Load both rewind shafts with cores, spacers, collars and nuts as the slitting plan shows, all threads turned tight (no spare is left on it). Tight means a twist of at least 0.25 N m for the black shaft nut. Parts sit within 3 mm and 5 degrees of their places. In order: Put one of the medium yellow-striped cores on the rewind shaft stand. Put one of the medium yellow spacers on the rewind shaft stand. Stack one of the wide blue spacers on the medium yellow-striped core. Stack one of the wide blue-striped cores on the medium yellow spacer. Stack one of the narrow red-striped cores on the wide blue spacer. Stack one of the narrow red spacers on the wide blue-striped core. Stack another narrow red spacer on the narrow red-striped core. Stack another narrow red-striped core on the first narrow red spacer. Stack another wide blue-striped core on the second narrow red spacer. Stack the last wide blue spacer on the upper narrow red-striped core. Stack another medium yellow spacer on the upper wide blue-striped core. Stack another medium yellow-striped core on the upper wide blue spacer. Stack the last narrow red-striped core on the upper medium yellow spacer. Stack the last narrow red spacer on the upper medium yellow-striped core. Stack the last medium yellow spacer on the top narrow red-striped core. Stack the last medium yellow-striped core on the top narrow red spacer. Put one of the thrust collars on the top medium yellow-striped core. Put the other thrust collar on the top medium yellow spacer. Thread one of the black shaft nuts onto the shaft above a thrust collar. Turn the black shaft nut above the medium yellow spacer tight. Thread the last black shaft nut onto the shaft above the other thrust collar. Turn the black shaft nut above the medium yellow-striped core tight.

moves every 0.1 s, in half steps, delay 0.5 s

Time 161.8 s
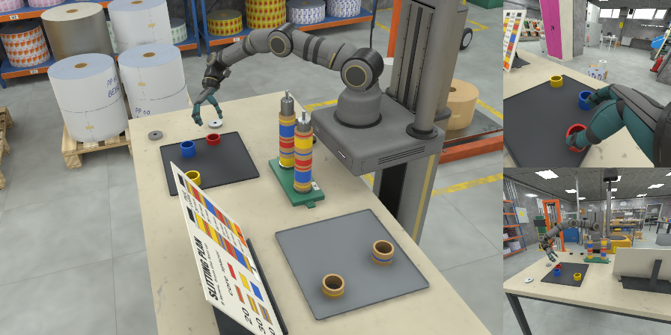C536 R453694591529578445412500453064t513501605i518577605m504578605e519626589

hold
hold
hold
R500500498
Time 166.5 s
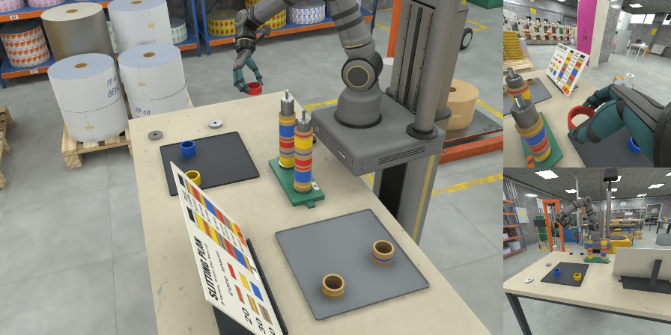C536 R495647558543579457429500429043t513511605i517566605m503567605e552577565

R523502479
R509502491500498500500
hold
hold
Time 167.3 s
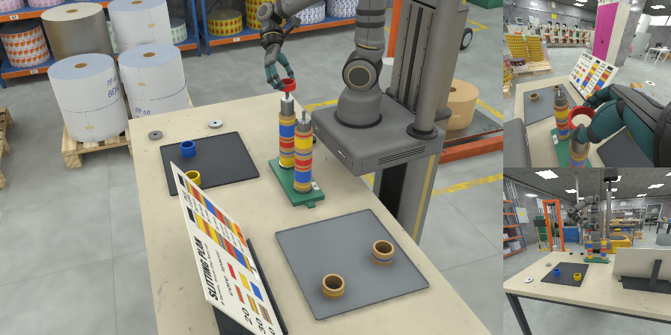C536 R517639541549579463440500420043t512511604i517566605m503567605e574573554

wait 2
R498524500
R498546498
R498564498
R498566500
R498568502
R498566502
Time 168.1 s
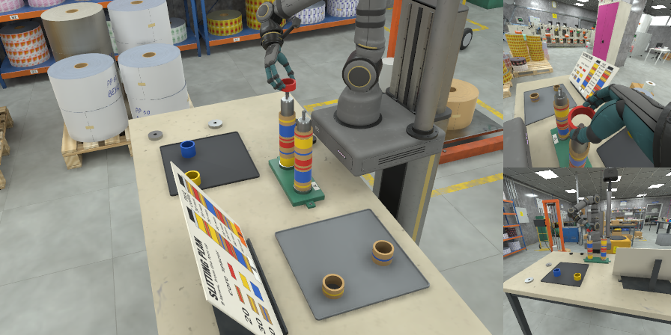C536 R517639541549579463440500420043t512511604i517566605m503567605e574573554

R498556500
R498542500t501516497i500489498m500494499
Rt500506500i500496500m500498500
R500510500t500499500i500501500m500501500
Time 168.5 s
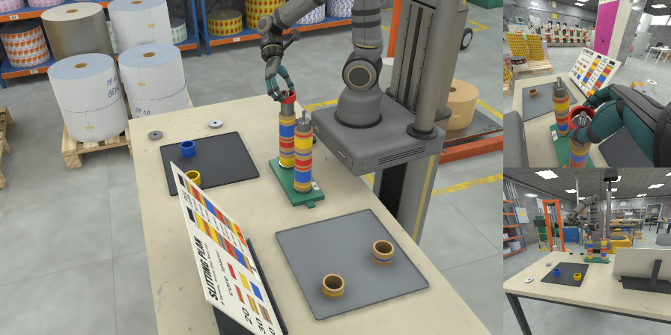C536 R517649541549579463440500420043t512511604i517566605m503567605e569573556

Rt500499500i500502500
Rt500499500i500502500m500502500
Rt500498500i500502500m500503500
Rt500495500i500506500m500506500
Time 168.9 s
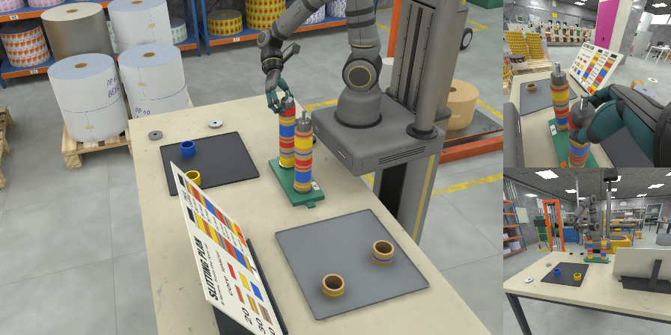C536 R517659541549579463440500420043t512510604i518566605m503567605e563573558

Rt500492500i500510500m500509500
Rt500494500i500508500
hold
hold
hold
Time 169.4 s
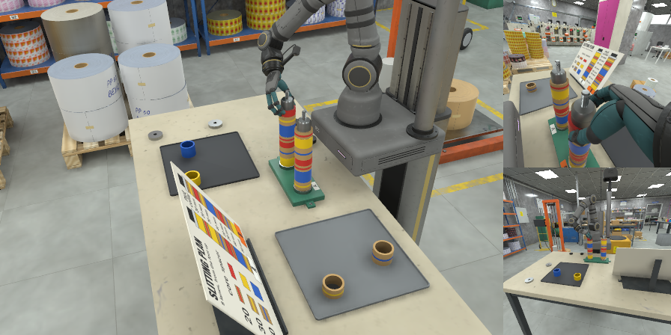C536 R517659541549579463440500420049t512507604i518569606m503570605e563574558

R474496517
R446494529500502500500
R411506530500508498500
R388522519500514498500
R376538506500520500500
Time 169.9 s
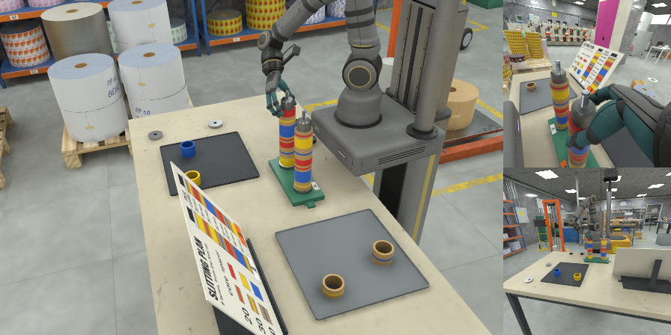C536 R517659541549579463440500420064t512501605i518577606m503578605e563574558

R372548495498524500500
R372554489498526500500
R373558485500526500500
R375560483500526500500
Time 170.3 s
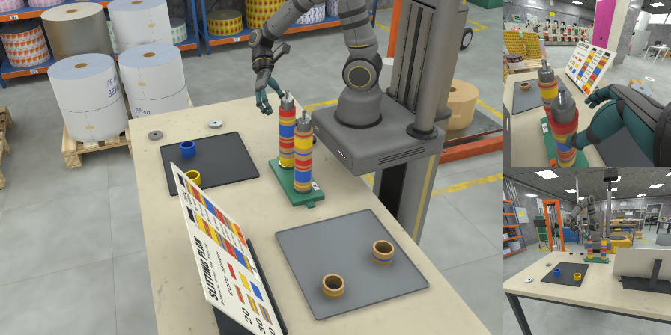C536 R507659545549579462438500421064t512501604i518577606m503578605e557575561

R377562482500528502500
R379564482500528502500
R379566482500530502500
R380566480500530500500
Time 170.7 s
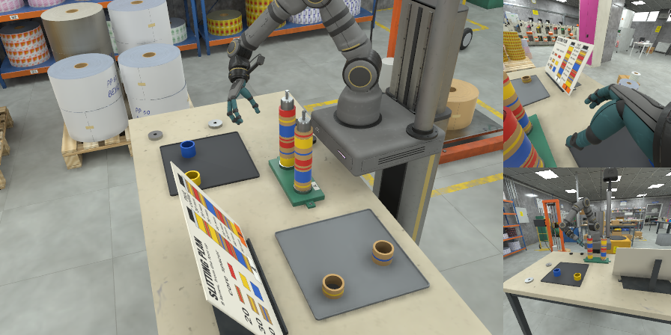C536 R485667544544578455429500430064t512501604i518577606m503578605e541582565

R382568478500530500500
R392570476500528502500
R408570476500524502500
R439560476500518502500
